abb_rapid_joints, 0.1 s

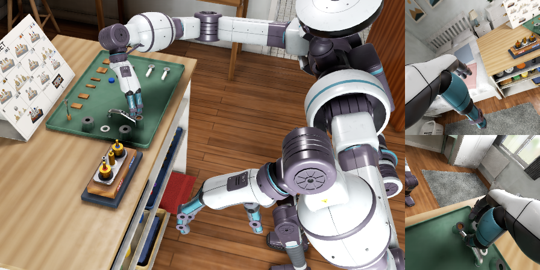R joints 110 26 -68 78 109 -87 -64, 769 -2 938, 0 1 -100, -43 90 1, 45, tips 21 25 153, 33 91 154, 9 91 154. L joints 15 78 72 104 87 -108 3, 451 679 1229, 1 0 -100, -100 0 -1, 119, tips 21 14 152, 30 -130 154, 6 -130 154. Torso joints 352. Camera 505 1171 1927, 0 -73 -68, -100 -6 6
T_ROB_R: MoveAbsJ [109.8,26.5,-68.0,78.2,109.1,-87.2,-64.4], vmax, fine, tool0;
T_ROB_R: g_MoveTo 45.1;
T_ROB_R: Set_thumb [21.4,25.3,153.2];
T_ROB_R: Set_index [33.4,90.8,154.4];
T_ROB_R: Set_middle [9.0,90.8,154.4];
T_ROB_L: MoveAbsJ [15.3,78.0,71.8,104.2,87.3,-107.6,3.1], vmax, fine, tool0;
T_ROB_L: g_MoveTo 119.0;
T_ROB_L: Set_thumb [21.4,13.5,151.9];
T_ROB_L: Set_index [29.9,-129.6,153.6];
T_ROB_L: Set_middle [5.8,-130.1,154.5];
Set_torso [351.9];

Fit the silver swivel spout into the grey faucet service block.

T_ROB_R: MoveAbsJ [109.1,26.5,-68.3,78.1,108.6,-87.5,-65.3], vmax, fine, tool0;
T_ROB_R: g_MoveTo 45.9;
T_ROB_R: Set_thumb [21.5,24.8,153.2];
T_ROB_R: Set_index [33.3,91.2,154.5];
T_ROB_R: Set_middle [9.0,91.1,154.4];
